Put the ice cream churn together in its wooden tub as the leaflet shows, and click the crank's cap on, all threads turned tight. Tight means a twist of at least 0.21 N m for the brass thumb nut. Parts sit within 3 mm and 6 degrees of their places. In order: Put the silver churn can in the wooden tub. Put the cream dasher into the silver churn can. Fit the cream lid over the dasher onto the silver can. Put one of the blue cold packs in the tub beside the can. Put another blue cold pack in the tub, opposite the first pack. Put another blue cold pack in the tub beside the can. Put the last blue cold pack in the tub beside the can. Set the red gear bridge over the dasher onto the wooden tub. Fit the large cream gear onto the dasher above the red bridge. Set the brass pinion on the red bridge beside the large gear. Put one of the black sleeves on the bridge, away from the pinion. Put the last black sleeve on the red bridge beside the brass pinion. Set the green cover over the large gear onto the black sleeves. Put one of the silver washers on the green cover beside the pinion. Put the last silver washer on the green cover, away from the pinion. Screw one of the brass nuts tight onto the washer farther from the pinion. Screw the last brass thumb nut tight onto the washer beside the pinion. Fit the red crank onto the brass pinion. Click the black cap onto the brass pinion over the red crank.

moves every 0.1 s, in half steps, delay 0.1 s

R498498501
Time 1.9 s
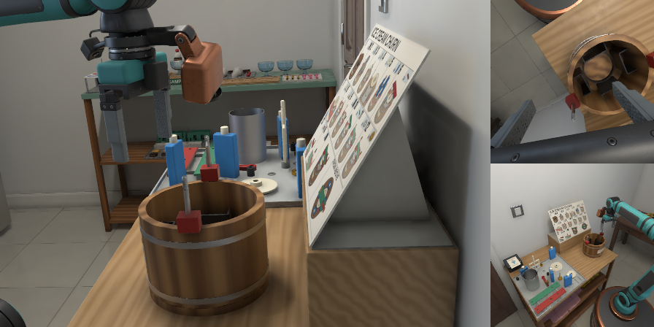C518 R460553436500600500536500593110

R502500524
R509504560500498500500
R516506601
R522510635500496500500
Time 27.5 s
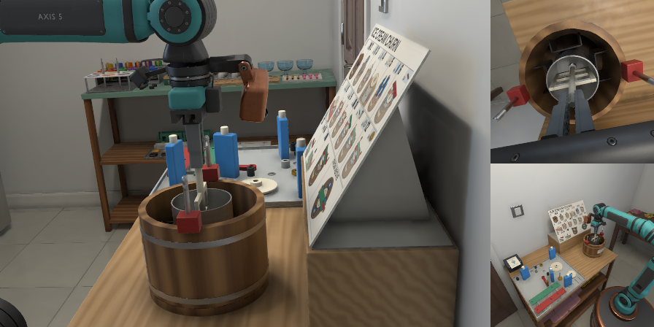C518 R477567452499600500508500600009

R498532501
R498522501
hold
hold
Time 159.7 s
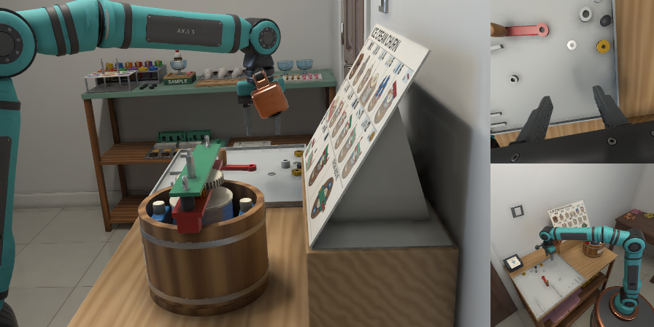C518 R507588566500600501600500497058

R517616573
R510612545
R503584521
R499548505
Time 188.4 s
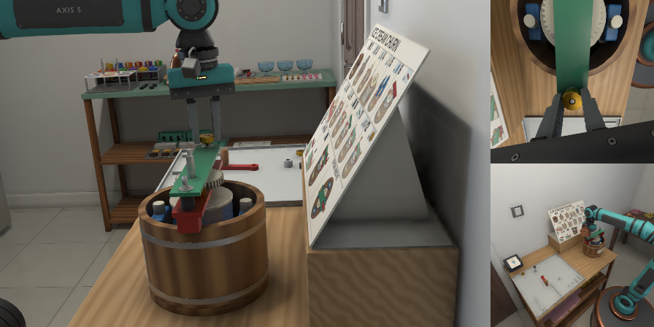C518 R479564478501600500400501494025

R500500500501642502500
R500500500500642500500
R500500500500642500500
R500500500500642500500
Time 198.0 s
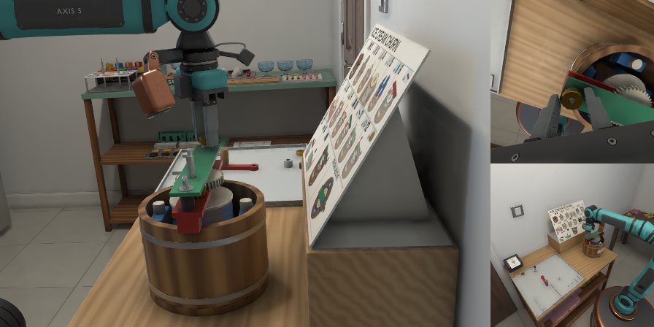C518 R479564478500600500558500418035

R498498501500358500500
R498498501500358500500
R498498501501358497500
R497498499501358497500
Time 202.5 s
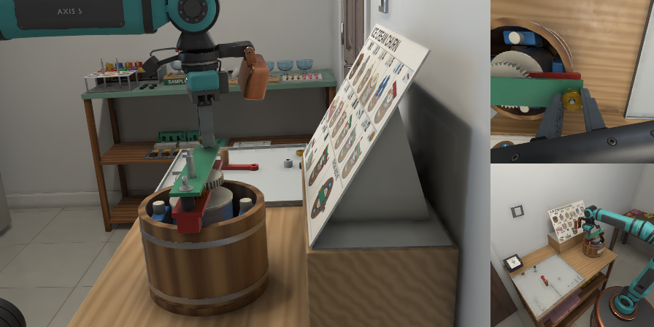C518 R479565478500600500491500600025

R497496499502640499500
R497496499502640499500
R497496499502638499500
R497496499500638500500
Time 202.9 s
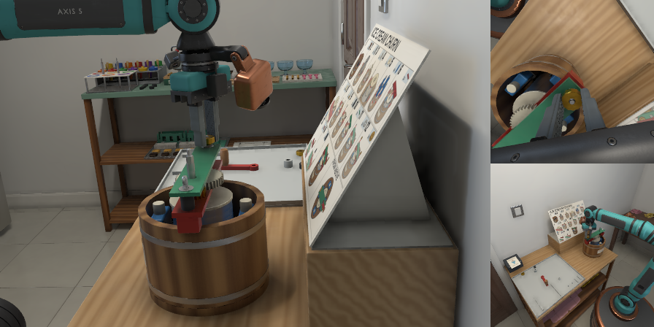C518 R479565478500600500566500575025

R497496499500640500500
R497496499500640500500
R497496499500640500500
R497496499500640500500
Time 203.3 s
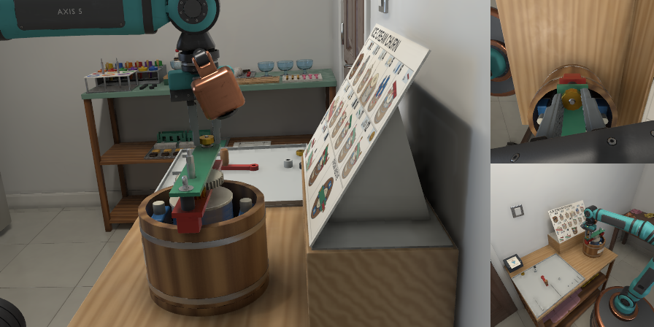C518 R479565478500600500600500505025

R497496499500640500500
R497496499500640500500
R497496499500638500500
R497496499500638500500
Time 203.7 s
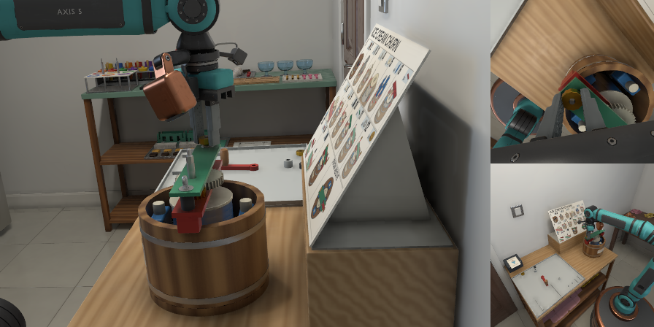C518 R479565478500600500572500431025

R497496499500610500500
R497496499500568500500
hold
hold
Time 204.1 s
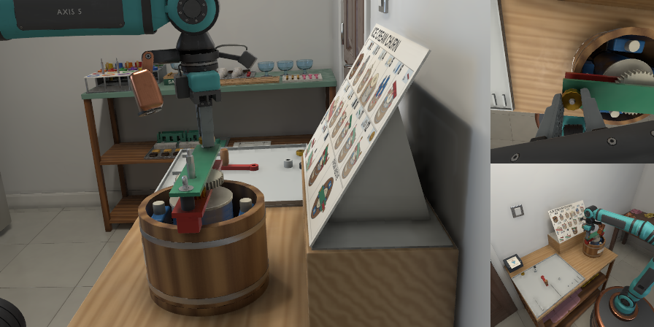C518 R479565478500600500522500403025

hold
R497496499500494500510
R497496499500466500500
R498498501500430500500
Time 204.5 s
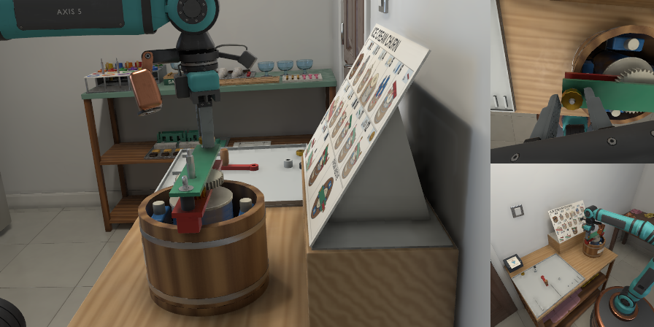C518 R479565478500600500523500403035

R500500500500394500500
R500500500500372500500
R497498499500362500500
R497498499500358500500
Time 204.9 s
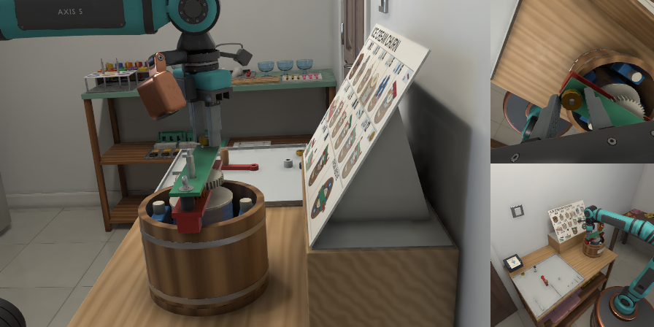C518 R479565478500600500573500432035

R497498499501358497500
R498498501501358497500
R498498501501358497500
R497496499499358498500
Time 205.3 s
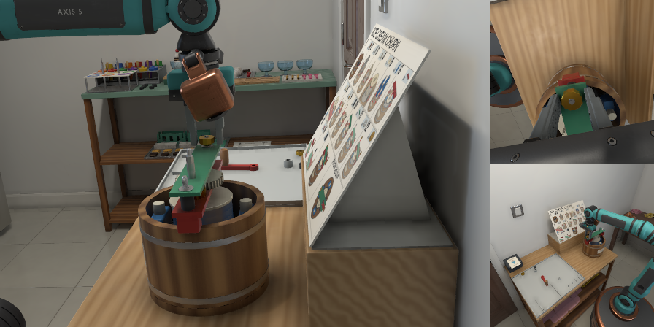C518 R479565478500600500600500507035

R497498499500358500500
R497498499500358500500
R497498499500358500500
R497498499499358498500
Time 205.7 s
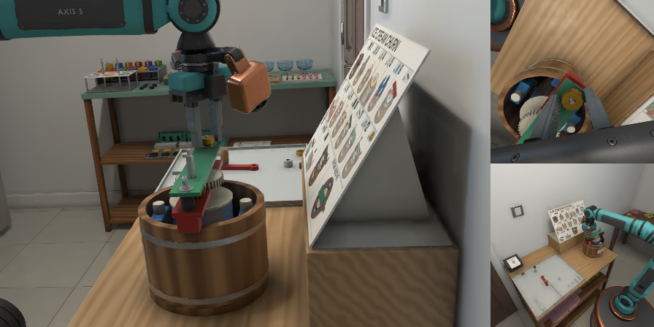C518 R479565478500600500563500578035

R497498499501358497500
R498498501502358499500
R498498501500358500500
R498498501500358500500
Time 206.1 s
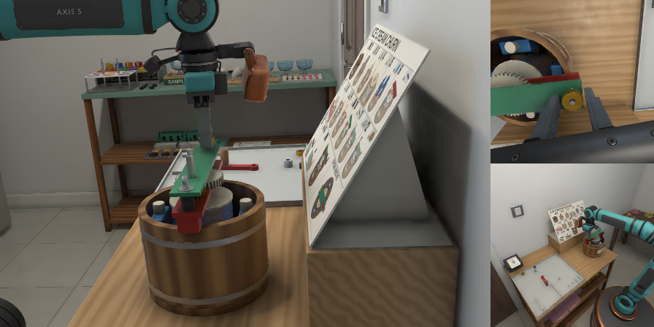C518 R479565478500600500486500599035

R497498499500358500500
R497496499500358500500
R497498499500358500500
R497498499500358500500
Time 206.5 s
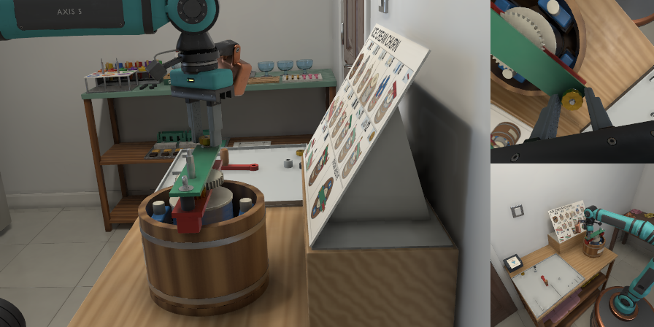C518 R479565478500600500418500557035

R497498499500358500500
R498498501500358500500
R498498501500358500500
R498498501500358500500
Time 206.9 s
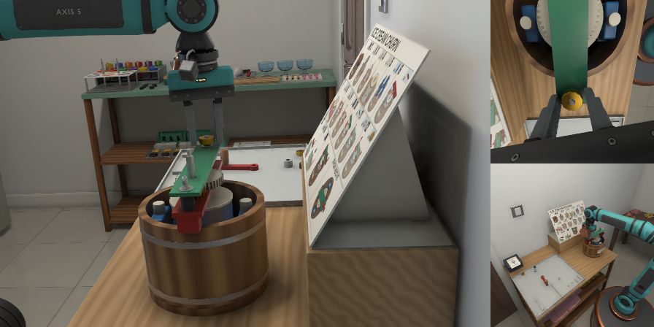C518 R479565478501600500402501478035

R499498498500362500500
R499498498500394500500
hold
R498498501500478500500
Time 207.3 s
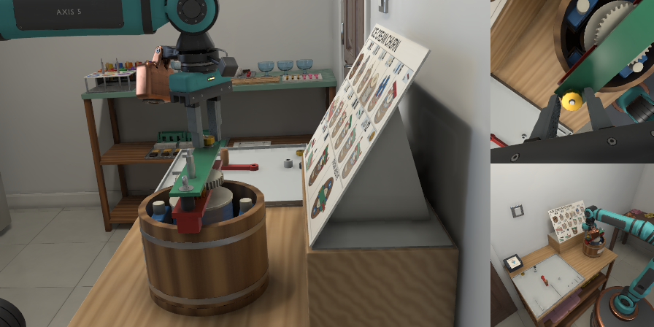C518 R479565478501600500442501419035

hold
hold
hold
hold
R497496499500520500465
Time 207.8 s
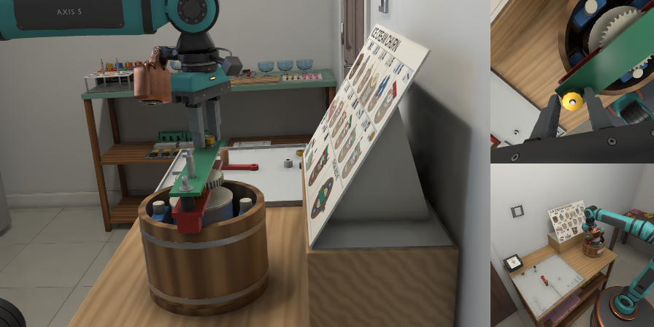C518 R479565478500600500446501416035

R497496499500544500500
R497498499500580500500
R497498499500610500500
R497496499500630500500
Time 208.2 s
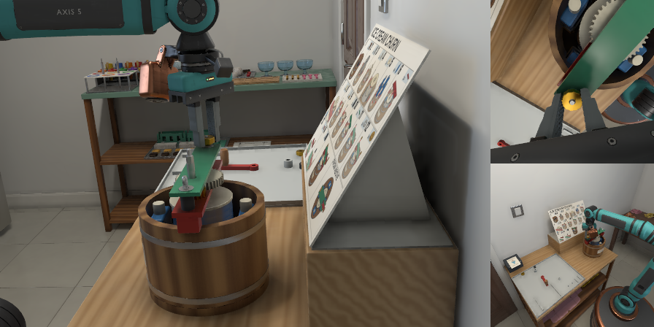C518 R479565478500600500425501434025

R497496499500638500500
R497496499500638500500
R497496499500638500500
R497496499501640502500
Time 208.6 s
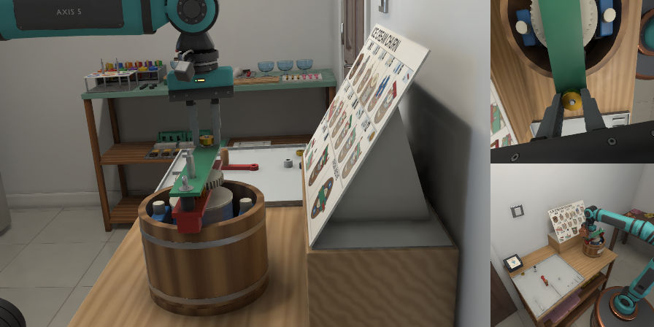C518 R479565478501600500400501507025

R498496501501640502500
R498496501500640500500
R498496501500638500500
R497496499500640500500
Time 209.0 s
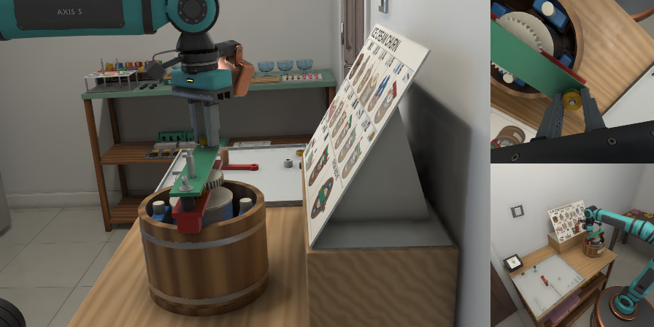C518 R479565478500600500436500577025

R497496499500640500500
R497496499500640500500
R497496499500638500500
R497496499500638500500
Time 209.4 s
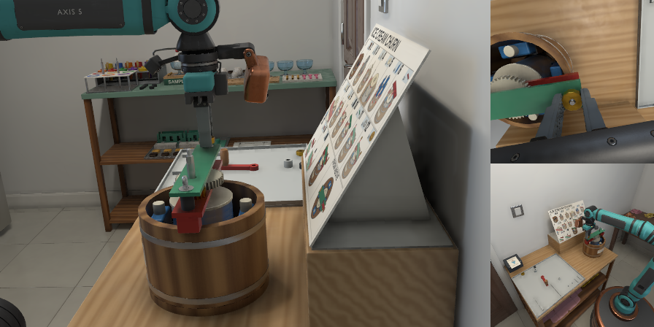C518 R479565478500600500511500599025

R497496499500640500500
R497496499500640500500
R497496499500640500500
R497496499500640500500
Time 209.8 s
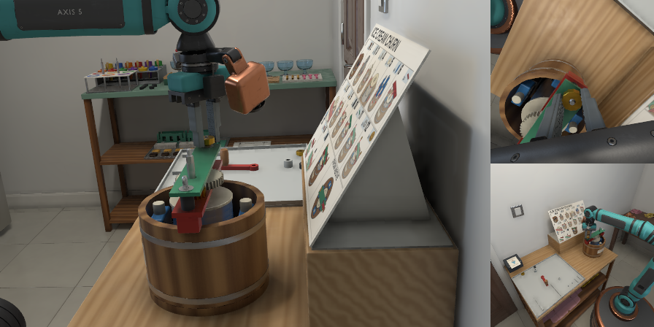C518 R479565478500600500579500561025

R497496499500640500500
R497496499500640500500
R497496499500638500500
R497496499500638500500
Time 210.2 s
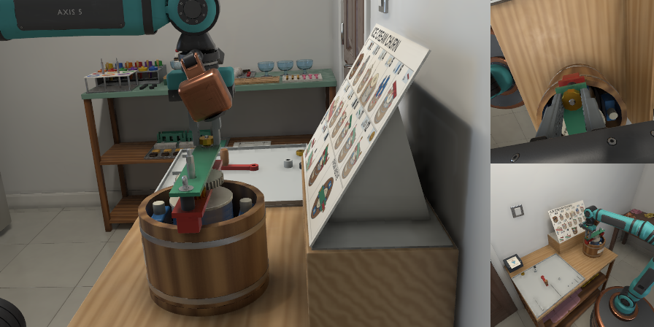C518 R479565478500600500599500484025

R497496499500638500500
R497496499500640500500
R497496499500640500500
R497496499500612500500
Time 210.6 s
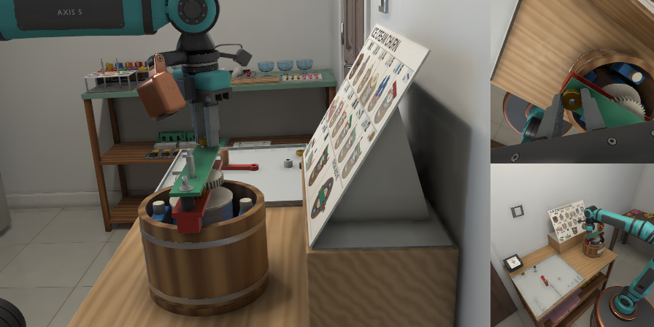C518 R479565478500600500557500418025

R497496499500568500500
hold
hold
hold
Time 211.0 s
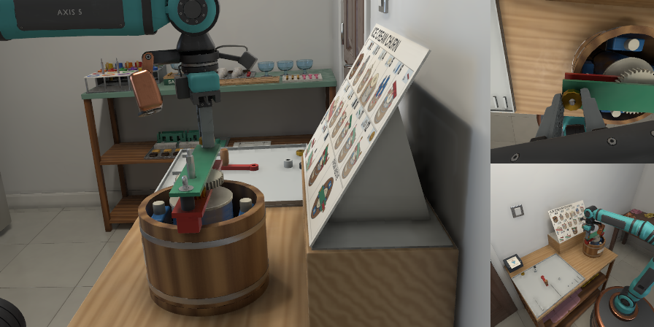C518 R479565478500600500521500402025

R497496499500494500510
R497496499500466500500
R497498499500430500500
R497500499500394500500
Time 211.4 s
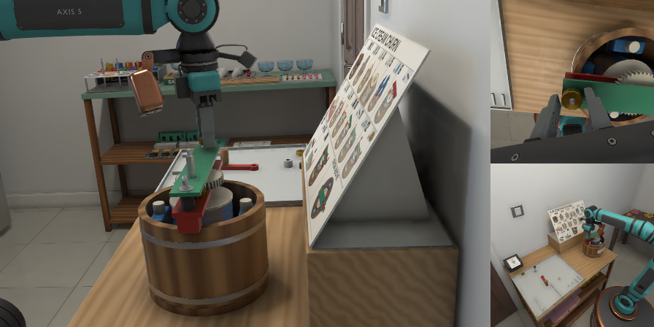C518 R479565478500600500530500405035

R497500499500374500500
R497498499500366500500
R497498499500362500500
R498498501500362500500
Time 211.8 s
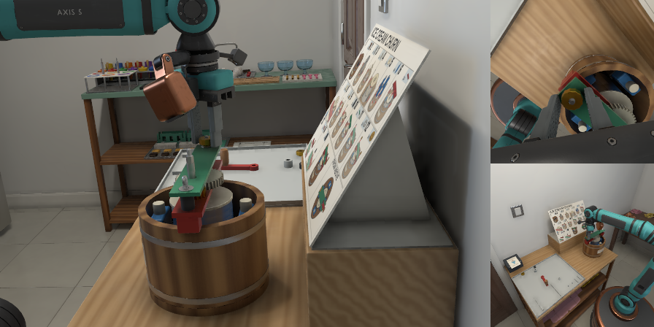C518 R479565478500600500585500447035

R498498501502362499500
R498498501501362497500
R497498499501362497500
R497498499499360498500
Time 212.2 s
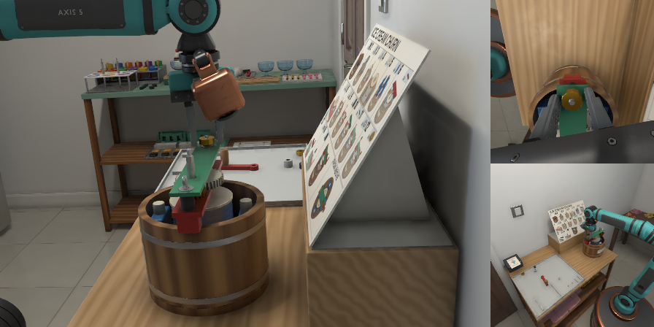C518 R479565478500600501597500524035

R497496499499360498500
R497498499500360500500
R497498499500362500500
R497498499500362500500
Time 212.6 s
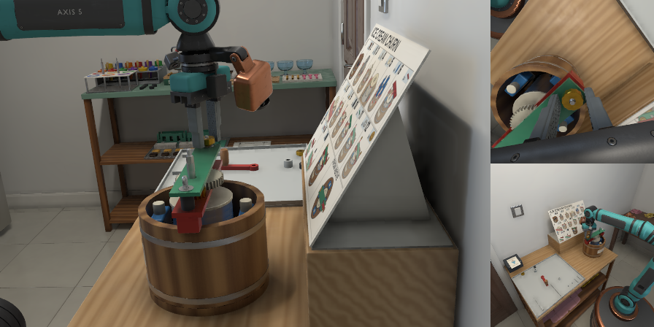C518 R479565478500600500550500587035

R498498501502362499500
R497496499502362499500
R497498499502362499500
R497498499500362500500
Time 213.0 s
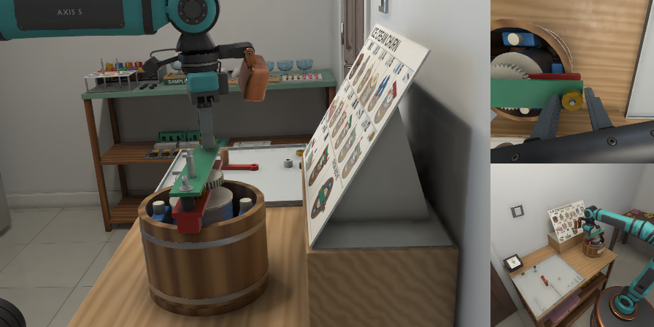C518 R479565478500600500473500596035

R498498501500368500500
R498498501500406500500
R497498499500448500500
R497498499
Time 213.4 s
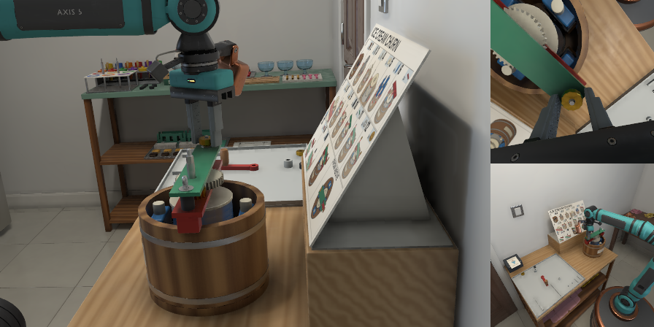C518 R479565478500600500418500557035

hold
hold
R498498501500520500465
R497498499500544500500
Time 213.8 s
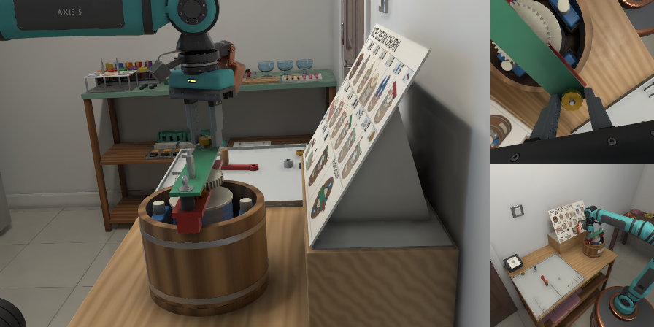C518 R479565478500600500416500554035

R497498499500582500500
R497498499500610500500
R497498499500630500500
R497498499500638500500
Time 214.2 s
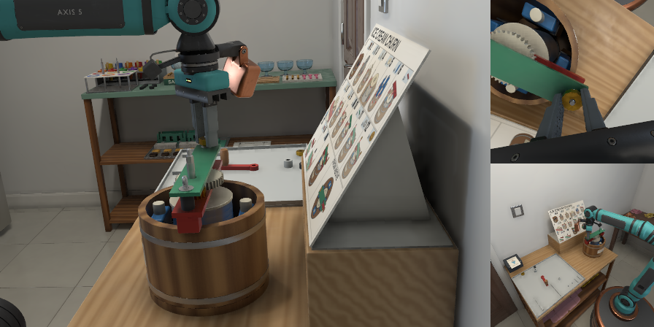C518 R479565478500600500449500586025

R497498499500640500500
R497498499500640500500
R497498499500640500500
R497496499500640500500
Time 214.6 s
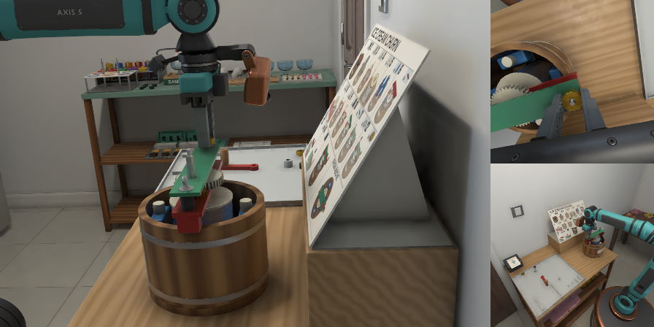C518 R479565478500600500527500596025

R497496499500640500500
R497496499500640500500
R497496499500640500500
R497496499500640500500
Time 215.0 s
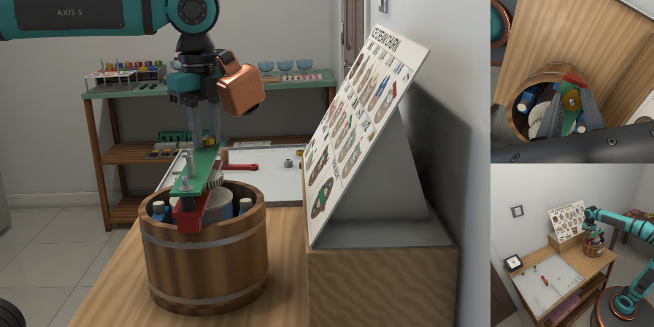C518 R479565478500600500588500547025

R497496499500640500500
R497496499500632500500
R497496499500594500500
R496496498500550500500
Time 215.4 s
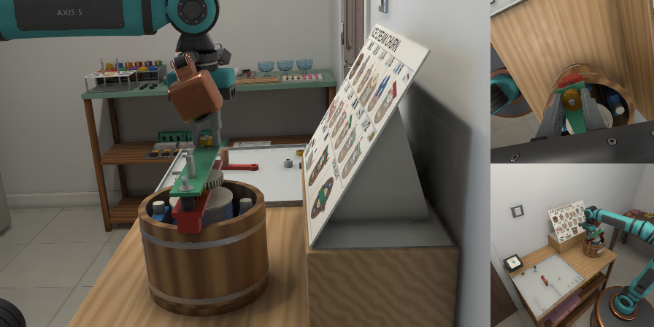C518 R479565478500600500596500471025

hold
hold
R496496498500502500500
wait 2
R497496499500528500500
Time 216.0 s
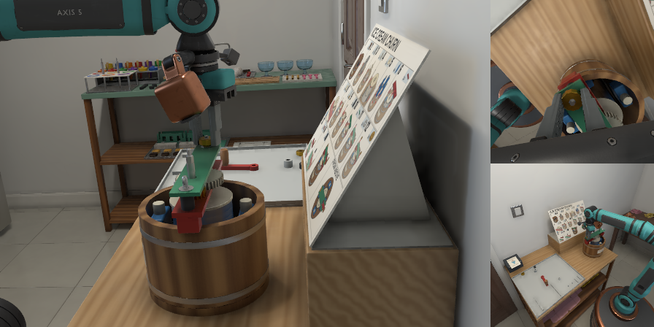C518 R479565478500600500591500458025

R497496499500550500500
R497496499500550500500
hold
R496496498500512500500
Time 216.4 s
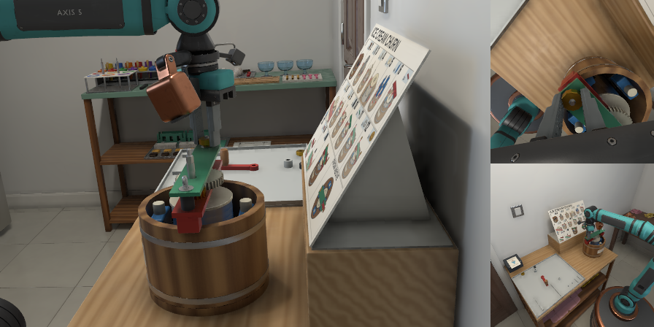C518 R479565478500600500581500441025

hold
hold
hold
R497496499500504500517
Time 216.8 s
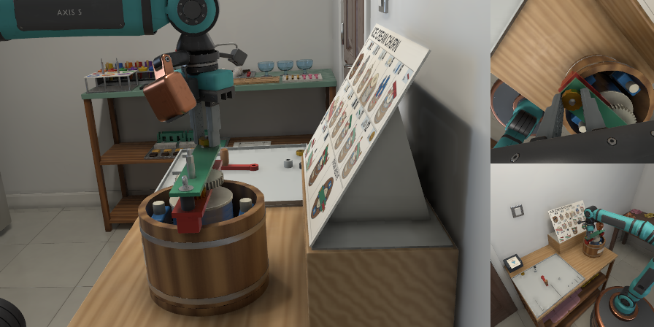C518 R479565478500600500579500438025

hold
hold
hold
R500482504500494500500
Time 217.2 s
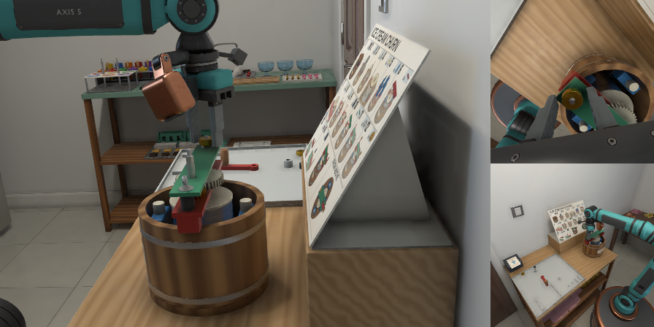C518 R479565478500600500578500437042

R503456514500482500500
R510448534500462500500
R519470558500438500500
R526502575500418500500
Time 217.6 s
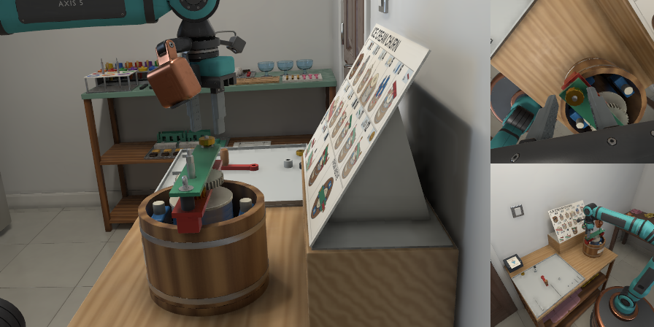C518 R480559481500600500585500447042

R530522584500408500500
R531528586500404500500
R531530586502404499500
R532530588502404499500
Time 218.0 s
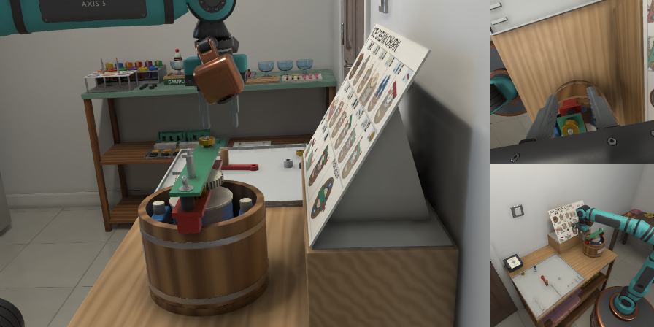C518 R486562495500600499600500497042

R529530587502404499500
R529530587502404499500
R531530586502406499500
R531530586502406499500
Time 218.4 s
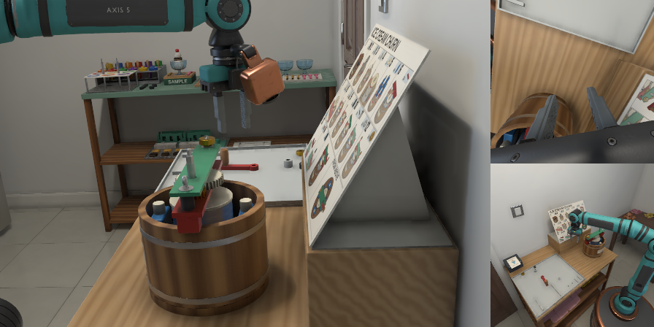C518 R491568510500600500586500551042

R531530586500406500500
R531530586502404499500
R530530584502404499500
R530530584502404499500
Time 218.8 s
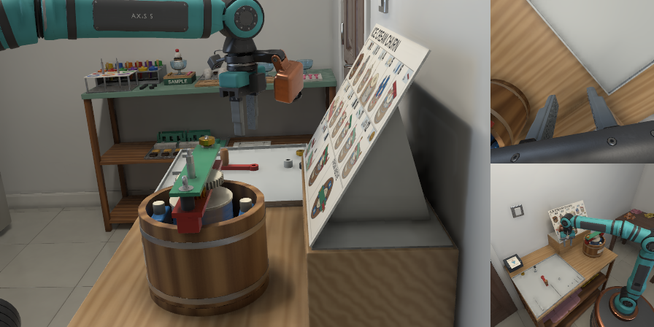C518 R497573524500600500547500588042

R530530584502406499500
R531530586502406499500
R531530586502406499500
R530530584500404500500
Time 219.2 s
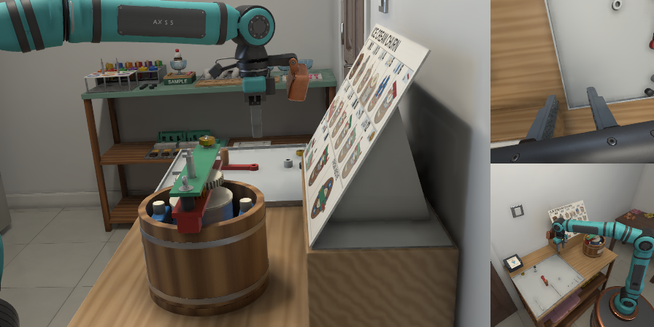C518 R503579538500600500493500600042

R530530584500404500500
R531530586500404500500
R531530586502404499500
R531530586502406499500
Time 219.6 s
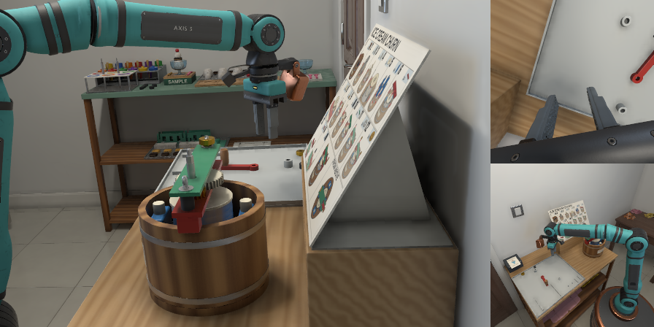C518 R508584553500600499441501581042

R530530584503406501500
R530530584500406500500
R531530586500404500500
R532528585500404500500
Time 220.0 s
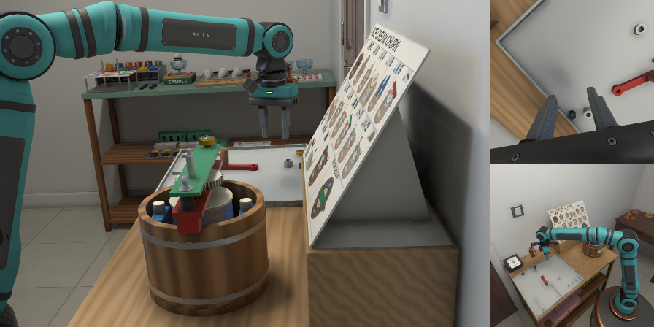C518 R514590567500600500408500538042

R531530586503404501500
R531530583503404501500
R530530584502404499500
R531530586500404500500
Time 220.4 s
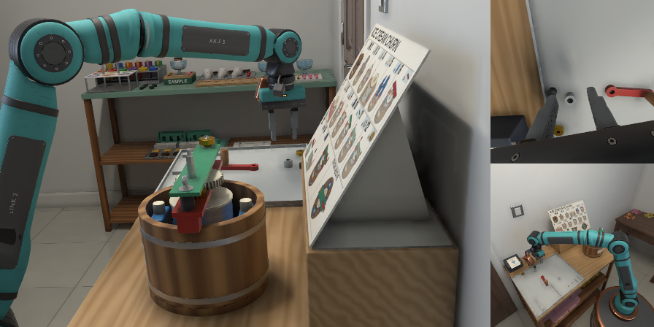C518 R520595582500600500401500483042

R531528586500404500500
R531530586500404500500
R531530586502406499500
R530530584502406499500
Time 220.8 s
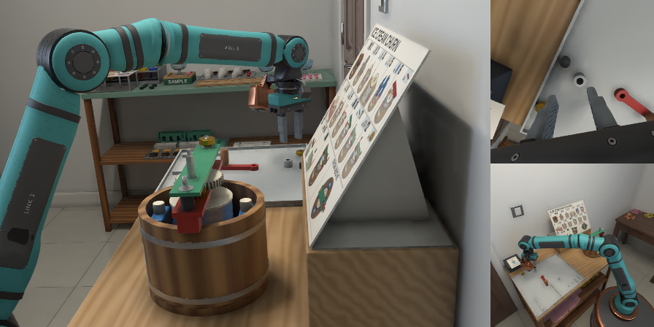C518 R525601596500600500425500434042

R531530586500406500500
R527528579500410500500
R525524569500422500500
R516516548502444499500
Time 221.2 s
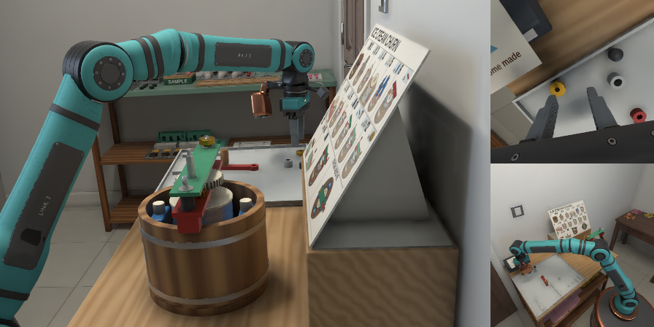C518 R531606610500600500469500405042

hold
hold
R498496501500498500500
hold
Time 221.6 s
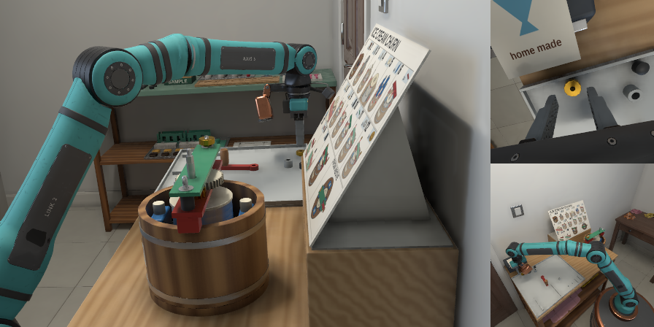C518 R532608615500600500488500401042

hold
R499522498
R498546497
R498556497
